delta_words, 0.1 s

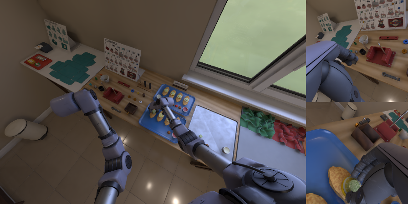R 6 867 379, 0 100 0, -98 0 22, 30, tips 15 22 125, 22 66 126, 5 67 126, -11 41 62, -27 38 56. L -340 523 270, 0 100 0, 42 0 -91, 96, tips 15 12 123, 26 -105 124, 5 -106 125, -16 -106 122, -40 -102 103. Base. Camera 913, 0 88 48, 100 0 0

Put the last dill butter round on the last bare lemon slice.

R right 3 up 11 near 1 open 18t500492500i501511500m500510500r500500503l500499502 L right 0
